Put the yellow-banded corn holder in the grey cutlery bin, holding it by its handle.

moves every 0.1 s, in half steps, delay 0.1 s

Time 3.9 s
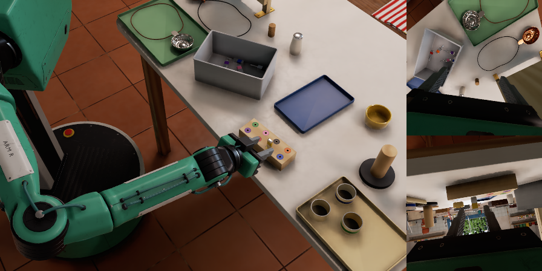C553 R536731419566547559434500575037e421685341 L511683540499600500511500599110e456642613

R523514525e533512525
R514510518e520512517
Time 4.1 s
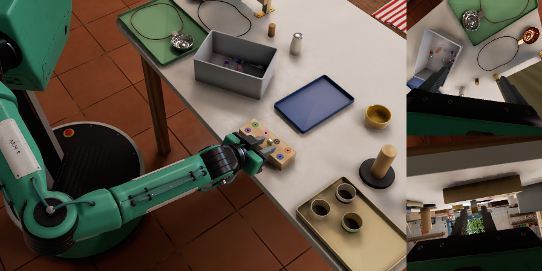C553 R540733422565547559433500574028e425686344 L511683540499600500511500599110e456642613

hold
hold
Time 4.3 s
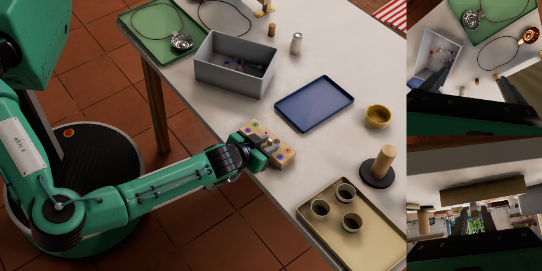C553 R542735424565547559433500574028e427687345 L511683540499600500511500599110e456642613

hold
R498498500500502500471
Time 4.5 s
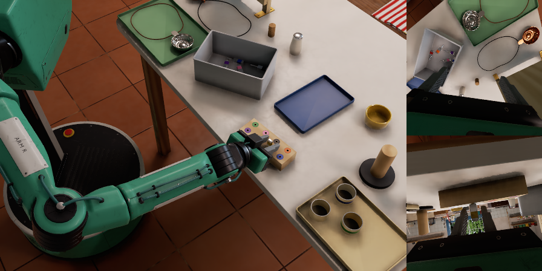C553 R542735424565547559433500574028e428687346 L511683540499600500511500599110e456642613

hold
R498498502
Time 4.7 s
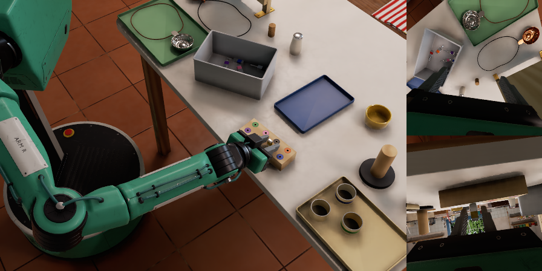C553 R542735424566547559433500574020e428687346 L511683540499600500511500599110e456642613

hold
hold
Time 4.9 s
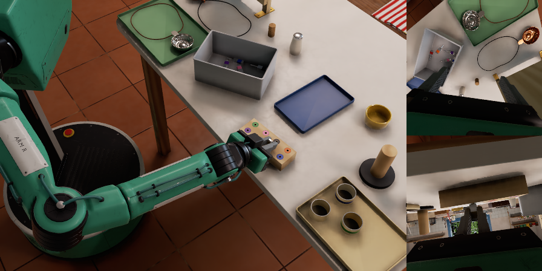C553 R542735424566547559433500575013e428687346 L511683540499600500511500599110e456642613

hold
R498484500
R498468500
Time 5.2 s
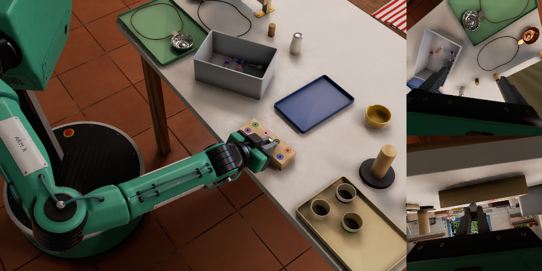C553 R542735424566547559433500575013e428687346 L511683540499600500511500599110e456642613

R498450502498498500500
R496438508496496502500
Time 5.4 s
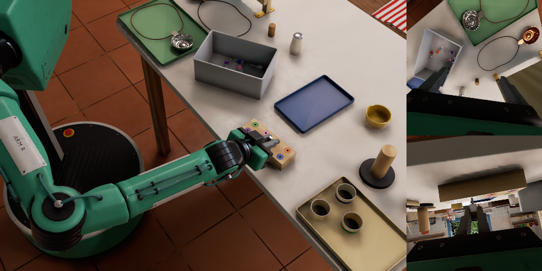C553 R542731424566547559433500575013e428685345 L511683540499600500511500599110e456642613

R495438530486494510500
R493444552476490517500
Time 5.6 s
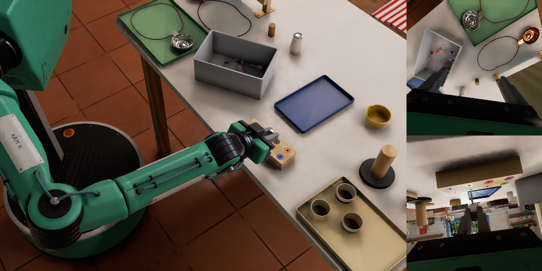C553 R542724425564550559432500573013e428682345 L511683540499600501511500599110e456642613

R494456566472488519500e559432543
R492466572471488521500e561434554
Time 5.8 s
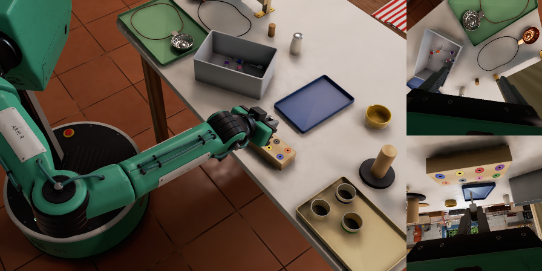C553 R541719431558559556429503571013e432674347 L511683540499600501511500599110e456642613

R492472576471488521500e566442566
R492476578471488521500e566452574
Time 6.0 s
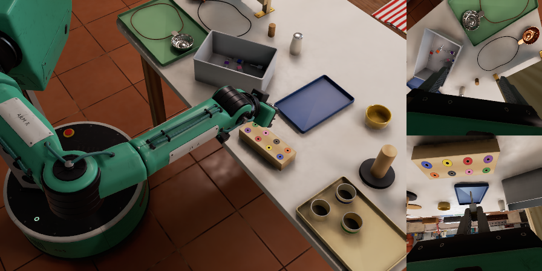C553 R541716439551569551426505567013e438667352 L511683540499600501511500599110e456642613

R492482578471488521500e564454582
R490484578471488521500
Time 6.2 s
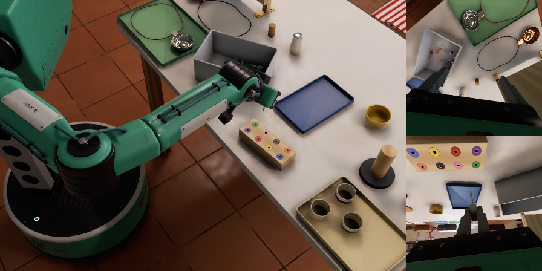C553 R540713448543578545422506563013e445661360 L511683540499600500511500599110e456642613

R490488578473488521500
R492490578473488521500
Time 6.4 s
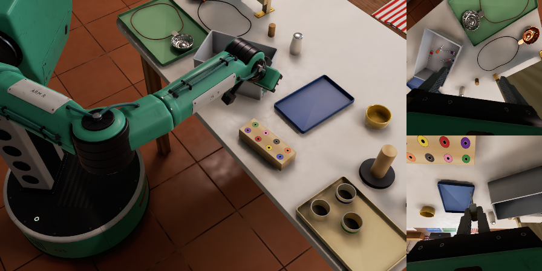C553 R539712456534586538419506559013e452656369 L511683540499600500511500599110e456642613

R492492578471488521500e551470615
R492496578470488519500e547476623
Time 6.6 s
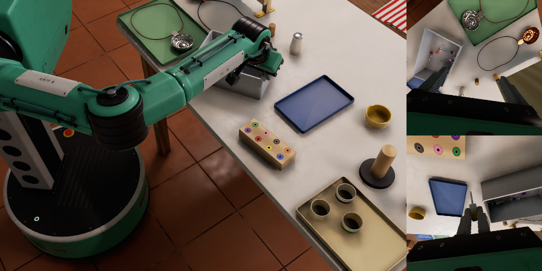C553 R539712465525592530416505554013e457653380 L511683540499600500511500599110e456642613

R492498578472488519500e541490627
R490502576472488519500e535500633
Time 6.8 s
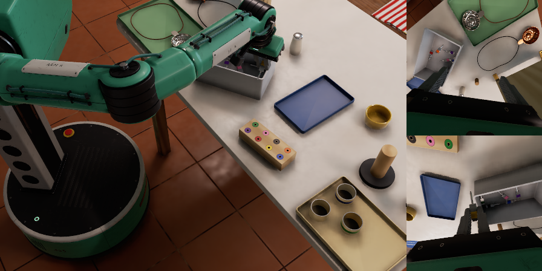C553 R538711474517596520413504550013e462650393 L511683540499600500511500599110e456642613

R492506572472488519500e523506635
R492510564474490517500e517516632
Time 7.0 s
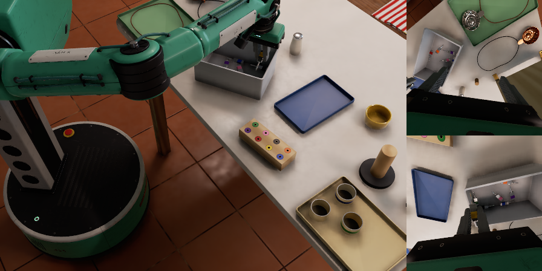C553 R537712482508599511411503545013e466649407 L511683540499600500511500599110e456642613

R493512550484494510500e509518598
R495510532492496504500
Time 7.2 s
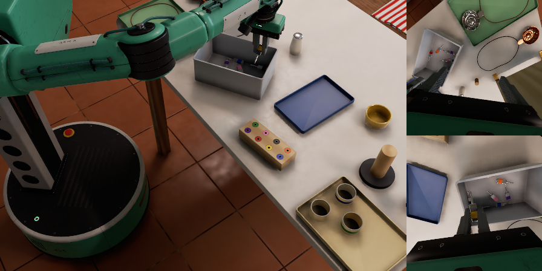C553 R537714489502600502409501542013e468650421 L511683540499600500511500599110e456642613

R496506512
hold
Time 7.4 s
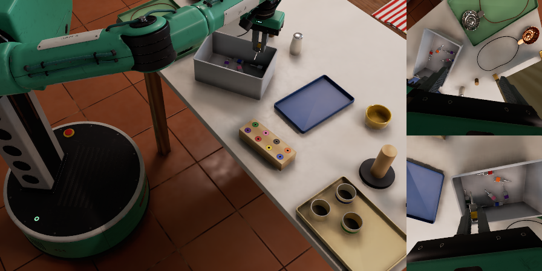C553 R536715492500600500409500541013e468652427 L511683540499600500511500599110e456642613

R496498498500500500500
hold
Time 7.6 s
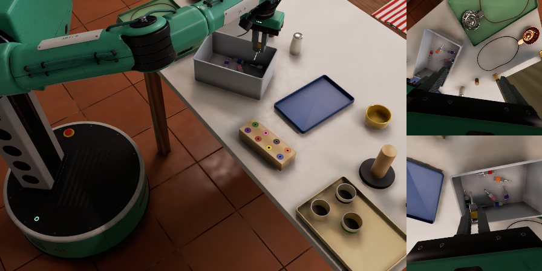C553 R536715492501600500409500541013e468652428 L511683540499600500511500599110e456642613

R498500500
R496508498
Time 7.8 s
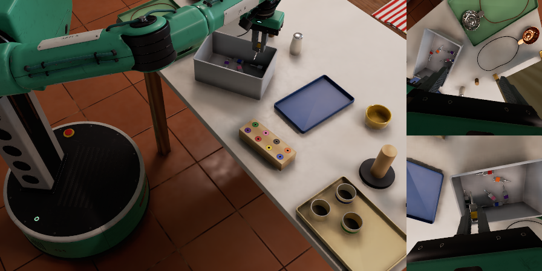C553 R536715492500600500409500541013e468652428 L511683540499600500511500599110e456642613

R494520498
R494538498
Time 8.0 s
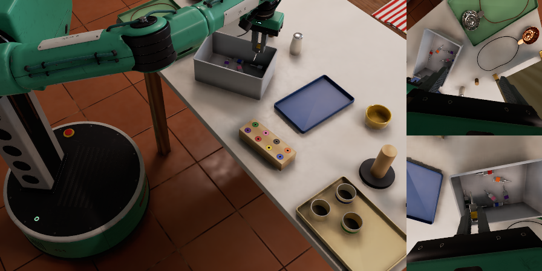C553 R536716492500600500409500541013e468652428 L511683540499600500511500599110e456642613

R494558500500500502500
R494572500
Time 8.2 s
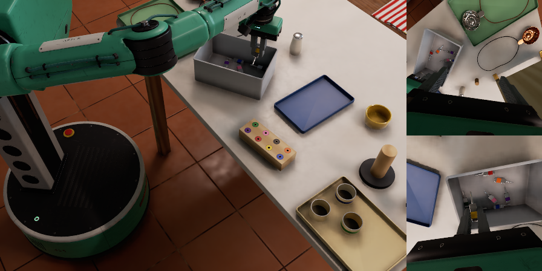C553 R536722492500600500409500541013e469655428 L511683540499600500511500599110e456642613

R494578500e504546510
R494568498e502536508
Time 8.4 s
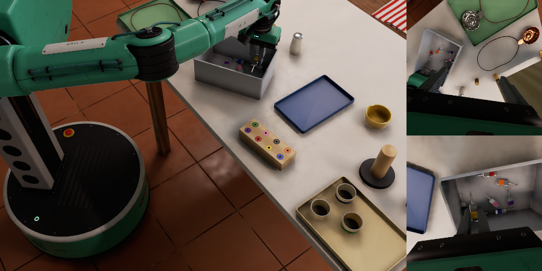C553 R536730493499600500409499541013e469659428 L511683540499600500511500599110e456642613

R496552498e500532508
R496534498e500526508
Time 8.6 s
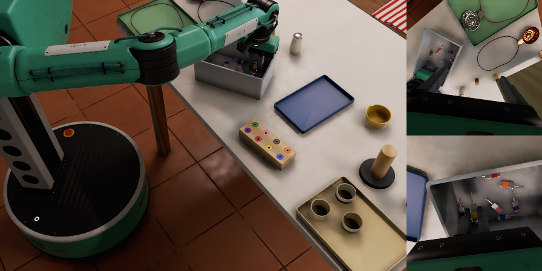C553 R535737492499600500409499541013e470663429 L511683540499600500511500599110e456642613

R498520500e498518508
R498514498
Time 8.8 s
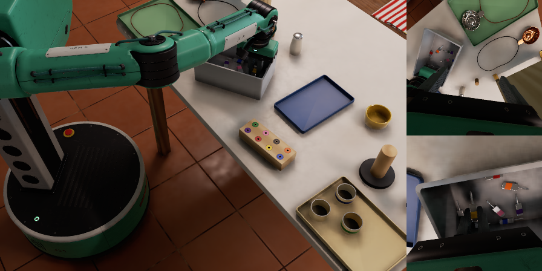C553 R535741493499600500409499541013e470666429 L511683540499600500511500599110e456642613

R496512498
R498506498
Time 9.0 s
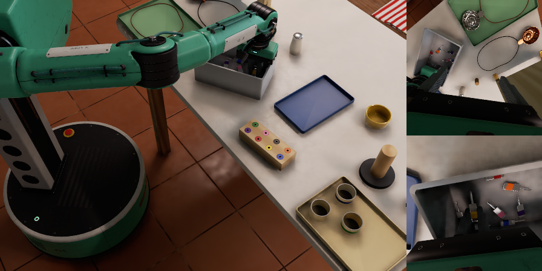C553 R535743493499600500409499541013e470667430 L511683540499600500511500599110e456642613

hold
hold
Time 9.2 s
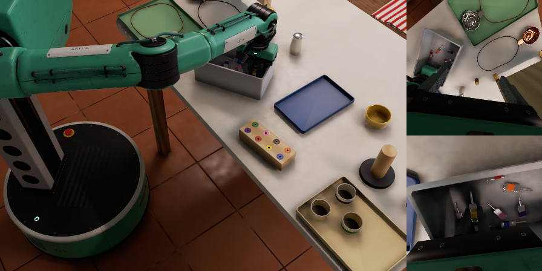C553 R535743493499600500409499541013e470667430 L511683540499600500511500599110e456642613

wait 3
R496498494
hold
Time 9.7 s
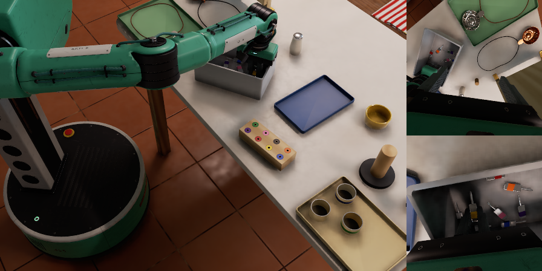C553 R535743493499600500409499541013e470667430 L511683540499600500511500599110e456642613

R498496496
hold
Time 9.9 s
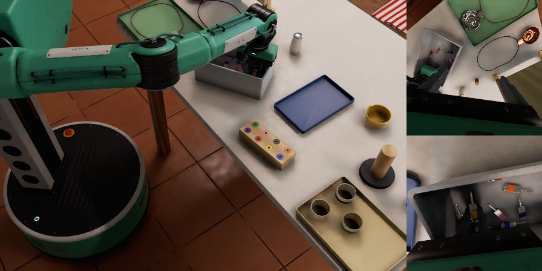C553 R535743492499600500409499541013e470667429 L511683540499600500511500599110e456642613

hold
R496498498500500500515
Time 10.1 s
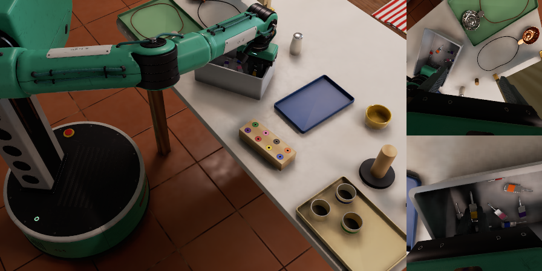C553 R535743492499600500409499541013e470667429 L511683540499600500511500599110e456642613

hold
hold
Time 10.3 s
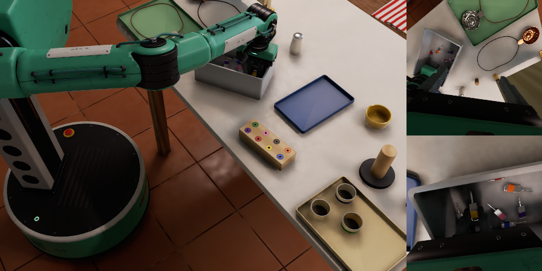C553 R535743492499600500409499541026e470667429 L511683540499600500511500599110e456642613

R498498498
hold
R498488498
R498472498
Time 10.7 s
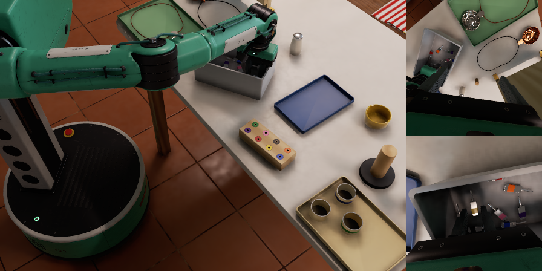C553 R535743492499600500409499541028e470667429 L511683540499600500511500599110e456642613

R498448498
R496430498
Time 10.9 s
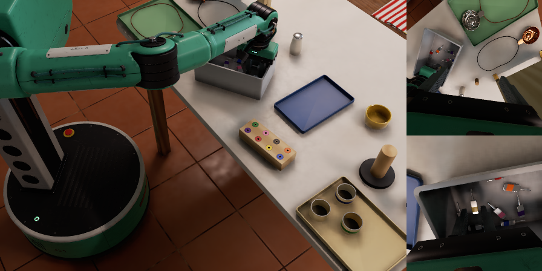C553 R535741492499600500409499541028e470666429 L511683540499600500511500599110e456642613

R496414500e494454500
R496406498e494450504
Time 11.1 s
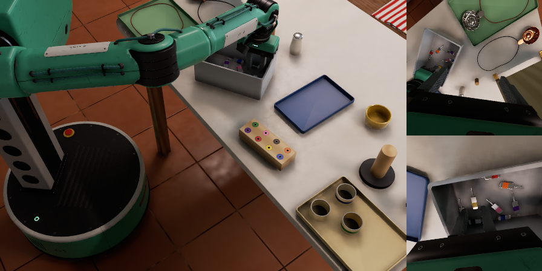C553 R535733492499600500409500541028e470662428 L511683540499600500511500599110e456642613

R498406498e492458504
R498418498e492466506
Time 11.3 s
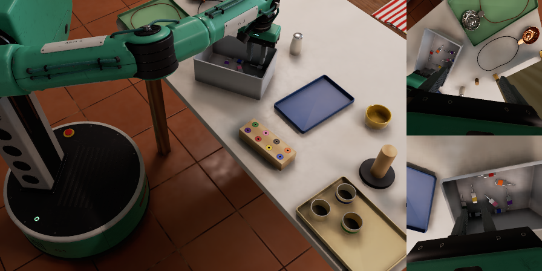C553 R535723492500600500409500541028e469656427 L511683540499600500511500599110e456642613

R498438498
R498462498500500500500
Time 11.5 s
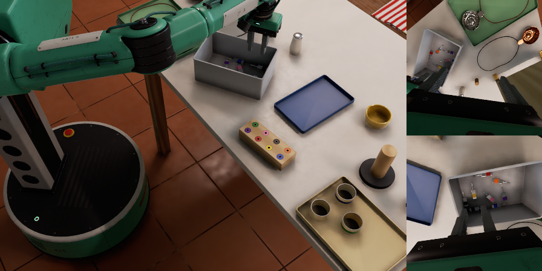C553 R535714492500600500409500541028e468651427 L511683540499600500511500599110e456642613

R498480498
hold
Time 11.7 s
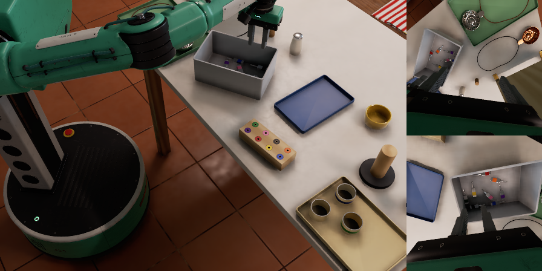C553 R535710492499600500409500541028e468649428 L511683540499600500511500599110e456642613

hold
hold
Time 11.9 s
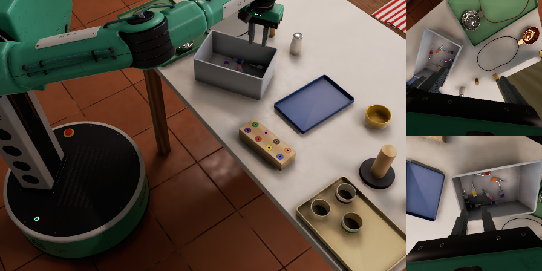C553 R535709492499600500409500541028e468649428 L511683540499600500511500599110e456642613

hold
hold
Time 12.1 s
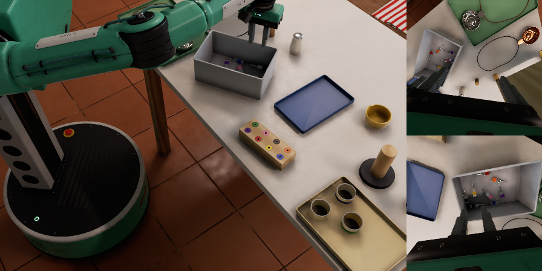C553 R535709492499600500409500541028e468649428 L511683540499600500511500599110e456642613

hold
hold
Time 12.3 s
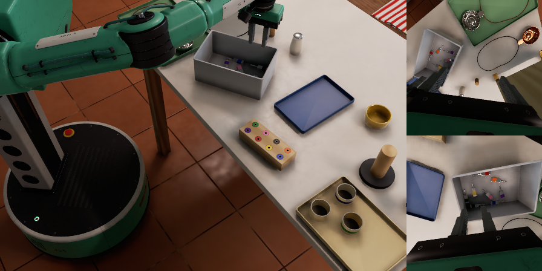C553 R535709492499600500409500541028e468649428 L511683540499600500511500599110e456642613

hold
hold
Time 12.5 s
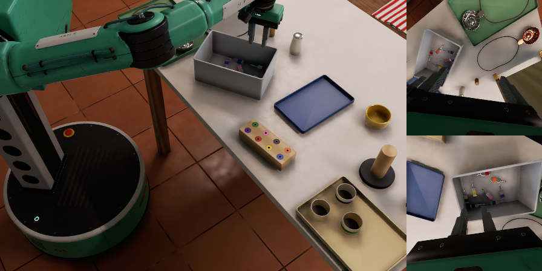C553 R535709492499600500409500541028e468649428 L511683540499600500511500599110e456642613

done
